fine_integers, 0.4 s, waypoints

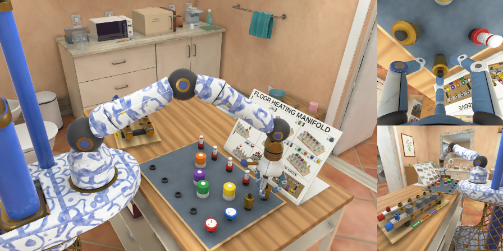R 568 -310 58, 1 1 -100, 91 42 1, 46, tips 0 -31 146, 27 15 147, -27 15 147. Base. Camera -97 -818 801, 47 71 -52, 84 -54 1
56806,-31043,5769,16873,26480,223,4628,0,-3113,14638,2723,1514,14680,-2711,1533,14660,0,0,0

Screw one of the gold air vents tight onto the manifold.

56793,-31039,5760,16871,26464,228,3693,0,-2713,14638,2223,1314,14680,-2311,1333,14660,9,-25,-2
